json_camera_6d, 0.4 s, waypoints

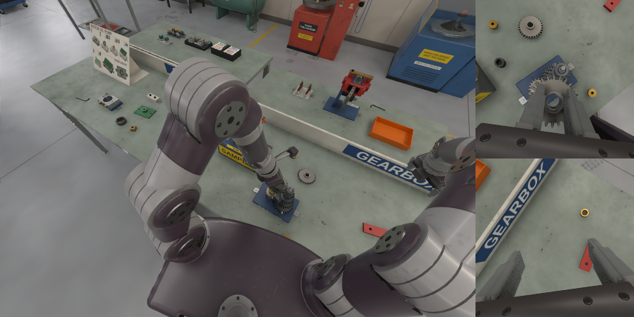R 632 73 636, 44 41 80, 20 82 -54, 94. L 152 82 673, 45 42 79, 20 82 -54, 29. Base. Camera 1683, 0 -55 -83
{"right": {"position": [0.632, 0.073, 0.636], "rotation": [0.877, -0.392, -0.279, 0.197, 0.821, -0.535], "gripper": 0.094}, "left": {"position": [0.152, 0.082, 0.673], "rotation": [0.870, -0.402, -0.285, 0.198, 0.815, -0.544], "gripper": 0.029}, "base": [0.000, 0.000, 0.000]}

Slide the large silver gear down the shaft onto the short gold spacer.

{"right": {"position": [0.632, 0.073, 0.637], "rotation": [0.877, -0.391, -0.278, 0.196, 0.821, -0.536], "gripper": 0.094}, "left": {"position": [0.158, 0.058, 0.709], "rotation": [0.869, -0.408, -0.279, 0.207, 0.813, -0.544], "gripper": 0.020}, "base": [0.000, 0.000, 0.000]}
